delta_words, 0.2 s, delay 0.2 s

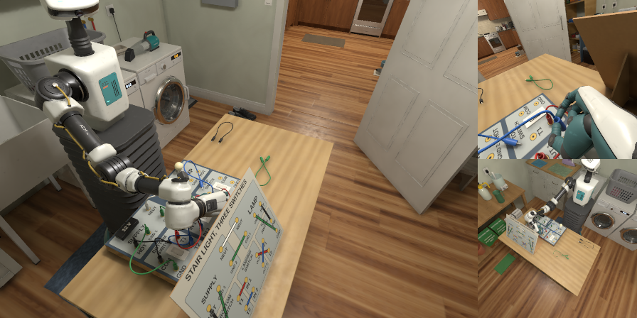R -70 715 592, -13 68 72, 98 0 18, 1, tips 18 35 106, 19 57 108, 7 45 62, -10 43 55, -22 42 50. Base. Camera 830, 2 67 74, 100 -3 0

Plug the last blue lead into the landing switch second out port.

R down 14 away 2 tipaway 0 close 1t501508497i502491495m500500499r500500500l500500501 B500500500
